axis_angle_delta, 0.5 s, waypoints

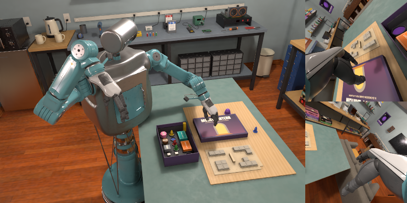R 489 -287 474, 0 0 -100, 100 0 0, 96, tips 15 -12 123, 21 106 124, 4 106 125. L 496 277 106, 3 17 -99, -99 16 0, 28, tips 15 -16 124, 15 -75 125, 6 -43 74. Base. Camera 1107 -616 958, -65 52 -56, 66 75 -6

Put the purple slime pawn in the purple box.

left position: -3.5 18.7 -0.1; rotation: 0.38 0.05 0.92 28.9; gripper: 2.9; thumb: 0.0 0.1 0.0; index: 0.0 -0.1 0.0; middle: 0.0 0.0 0.1
